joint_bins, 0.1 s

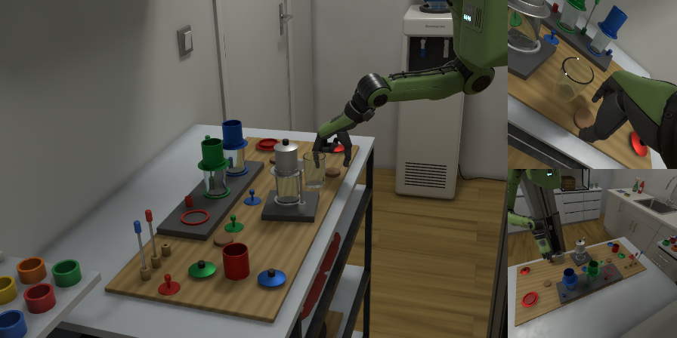R joints -25 26 123 -66 41, 347 -289 51, 0 0 -100, 92 -40 0, 39, tips 15 10 125, 15 83 125, 6 44 74, -10 40 67. Torso joints 845. Base. Camera 673 1111 709, -7 -90 -42, -99 11 -6

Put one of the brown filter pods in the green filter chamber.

128 126 124 133 125 83 128 128 128 128 128 128 128 128 128 128 128 128 128 128 128 128
